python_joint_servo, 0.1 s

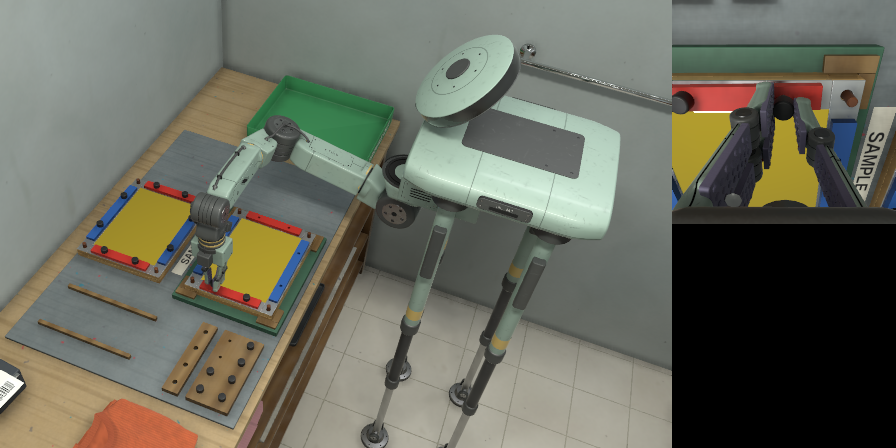R joints 4 104 -81 95 105 -98 4, 590 370 94, 1 0 -100, 100 -1 1, 15. Torso joints 572. Base. Camera 57 1330 1457, 17 -67 -72, -94 -34 10
arm.servo_j([0.061, 1.818, -1.415, 1.652, 1.827, -1.703, 0.067])
arm.gripper.move(0.015)
torso.move(0.572)
base.move(0.000, 0.000, 0.000)

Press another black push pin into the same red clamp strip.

arm.servo_j([0.063, 1.804, -1.424, 1.660, 1.816, -1.693, 0.069])
arm.gripper.move(0.000)
